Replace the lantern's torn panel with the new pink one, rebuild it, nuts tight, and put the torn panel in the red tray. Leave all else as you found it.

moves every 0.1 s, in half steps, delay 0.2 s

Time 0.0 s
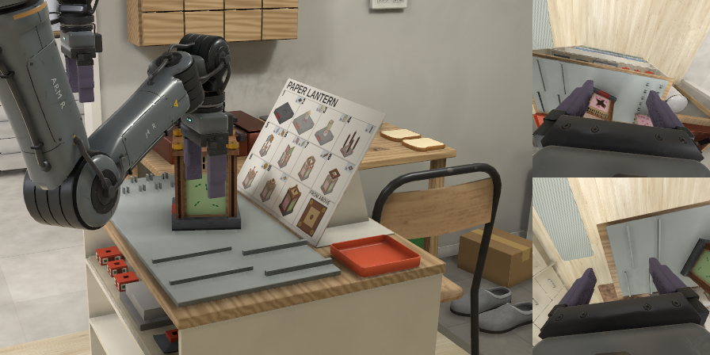C518 R475600551500600500456500590094e441575473 L406579627500600500456500590094e342476639

hold
R500494500 L500494500
R500482500e500482500 L500482500e500482500
R500466500e500464500 L500466500e500466500
R501454502e500456500 L501454502e500454500
R500448500e502458504 L500448500e499448498
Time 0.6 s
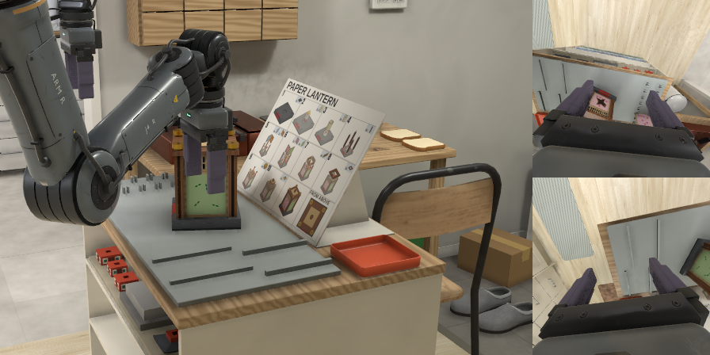C518 R475597551500600500456500590094e441573473 L406575626500600500456500590094e341474639

R500454500e501460502 L500454500e499454498
R500460500e500460500 L500460500e500460500
R500462500e500460500 L499462498e500462500
R500464500e500460500 L500464500e500464500
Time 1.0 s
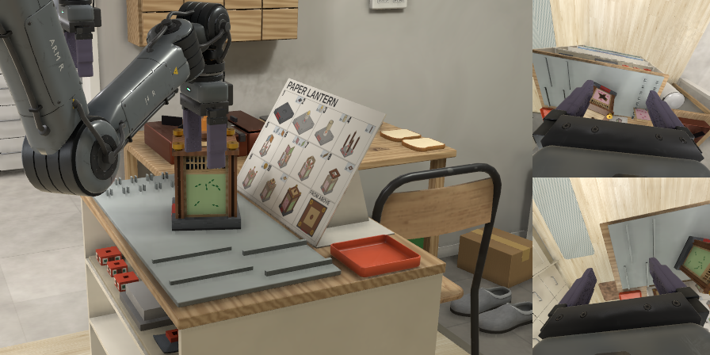C518 R475587552500600500456500590094e441564473 L406565627500600500456500590094e341464638

R500476500e498462496 L500476500e502474504
R500490500 Le502490504
hold
hold
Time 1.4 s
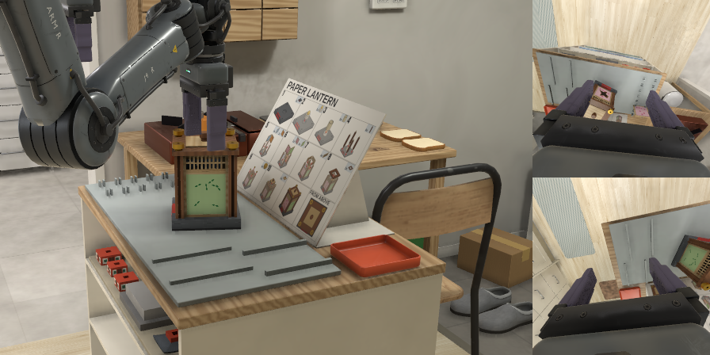C518 R475580552500600500456500590094e441555473 L406558627500600500456500590094e342456639

hold
hold
B501501500
B503507500
B507516500
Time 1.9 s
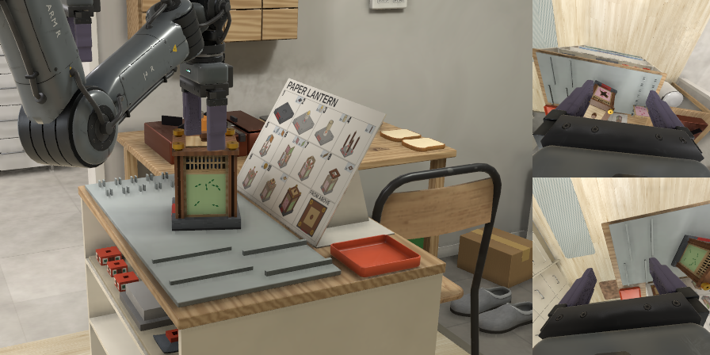C518 R475580552500600500456500590094e441555473 L406559627500600500456500590094e342456639

B512527500
B516536500
L499498503 B520544500
B523550500
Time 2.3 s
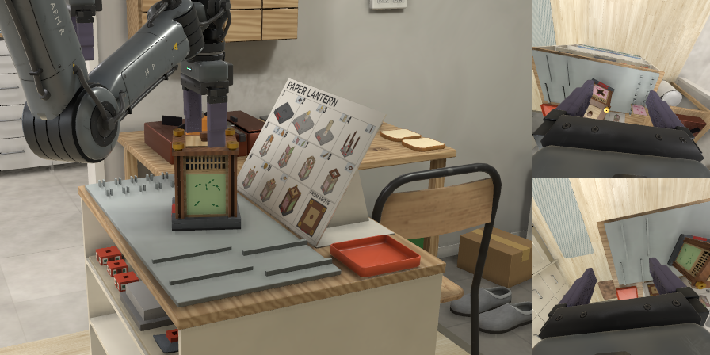C518 R475580561500600500456500590094e441555485 L406559636500600500456500590094e341456651

B525555500
R500500500 B526558500
B527560501
B527559501
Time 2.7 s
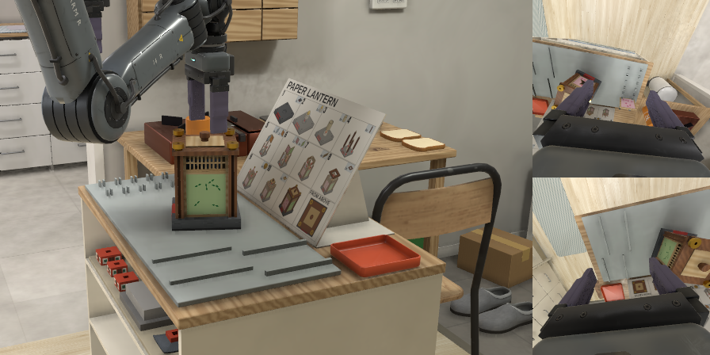C518 R474580582500600500456500590094e440555504 L405559657500600500456500590094e341456669

B525557500
B523553500
B521547500
B518539500
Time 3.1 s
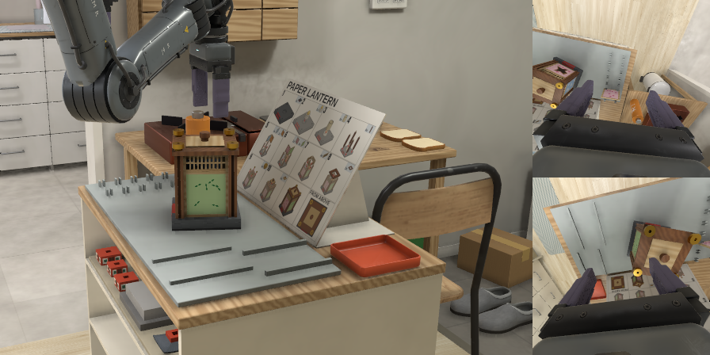C518 R473580614500600500456500590094e439555538 L403559689500600500455500590094e339456704

B515531500
B510522500
B505512500
hold
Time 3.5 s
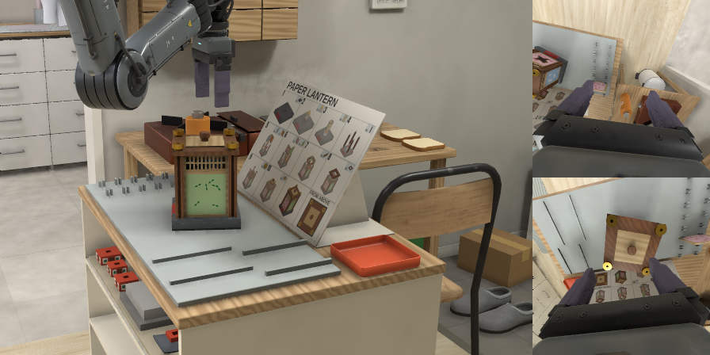C518 R472580632500600500455500590094e438555554 L403559707500600500455500590094e338456720

hold
hold
hold
hold
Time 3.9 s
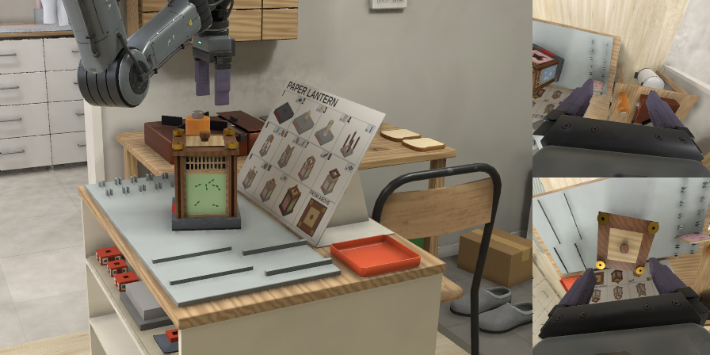C518 R472580634500600500455500590094e438555555 L403559709500600500455500590094e338456721

hold
L500502500500502500500
L502506499499506498500e496510500
L503510496496510497500e496518500
L502514495496514497500e494524501
L505520493496518496500e492530502
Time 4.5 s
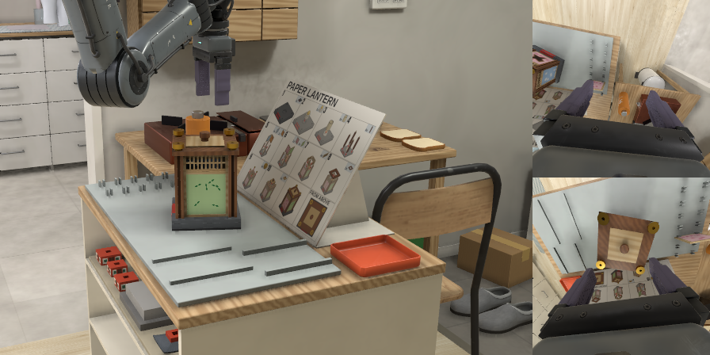C518 R472581634500600500455500590094e438555555 L403560709501600499458501591094e338458721

L508524489494524496500e491536504
L512528487493528495500e493542504
L516532483495534494500e500548504
L521534476494540492500e505552506
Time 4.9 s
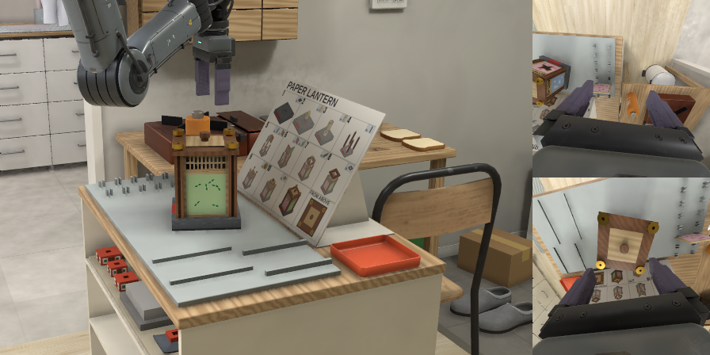C518 R472580634500600500455500590094e438554555 L404564707503600495473506596094e336466722

L525536470494544492500
L531536469496548491500
L536536464496554491500e530554510
L539534462497558490500e540546509
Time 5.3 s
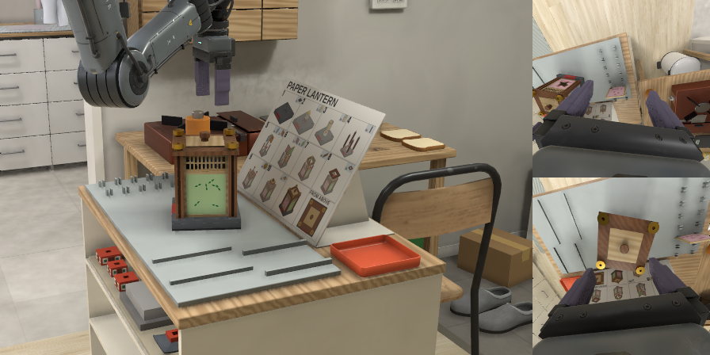C518 R472580634500600500455500590094e438555555 L409572701506599489505511599094e338479723

L549534460498570487500e552548510
L548534458499570489500e556544510
L540528464503568492500e558534509
L541522470507568492500e563524509
